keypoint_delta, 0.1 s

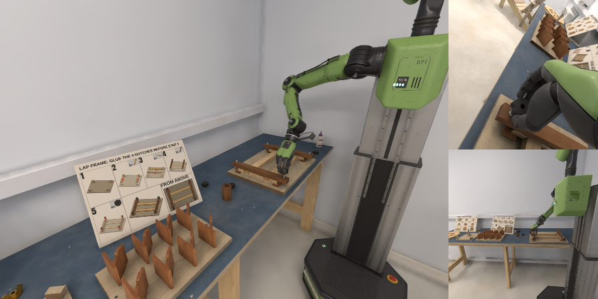R 279 460 862, -2 100 2, -69 0 -73, 30, tips 15 23 124, 24 68 125, 6 68 126, -10 44 55. Base. Camera 567, -1 37 93, 100 3 0

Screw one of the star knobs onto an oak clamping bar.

R501502500485500491509500510t500512497i499496499m500493497r500500500 B500500500
